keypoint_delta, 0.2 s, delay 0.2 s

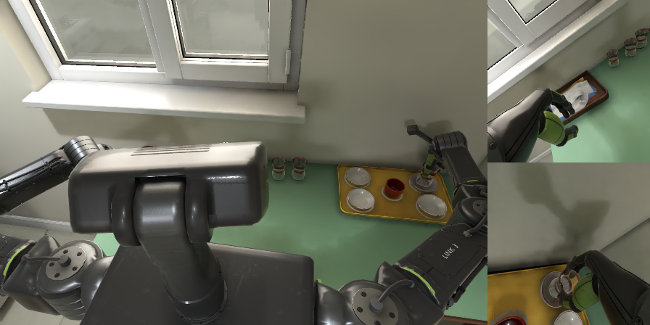R 568 740 661, -4 100 5, 76 0 64, 36, tips 15 20 125, 24 71 126, 6 71 125, -10 43 56, -22 41 51. L -318 639 581, 12 99 -1, -23 2 -97, 21, tips 15 -29 124, 23 -65 126, 7 -65 125, -10 -40 66, -21 -39 60. Base. Camera 819, -3 71 70, 100 5 0

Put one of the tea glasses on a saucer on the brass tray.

R500505500512501510489501490t502512498i499494499m500493498r500500500l500501500 L500500500501500504499500495t500501500i500499500m500500500r500500500l500500500 B500500500
